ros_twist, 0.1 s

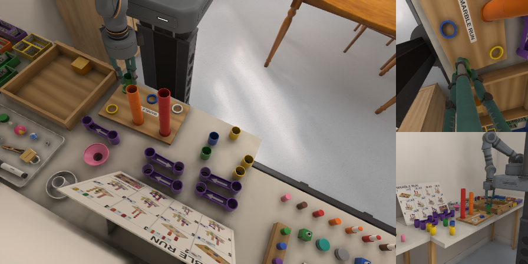R 251 3 95, 0 1 -100, 93 36 1, 34. Base. Camera 747 394 791, -49 -9 -87, -36 93 11

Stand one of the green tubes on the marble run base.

twist: {linear: {x: -0.007, y: -0.041, z: -0.084}, angular: {x: 0.00, y: 0.00, z: 0.00}}
gripper: {position: 0.029}
cmd_vel: {linear: {x: 0.000, y: 0.000}, angular: {z: 0.00}}
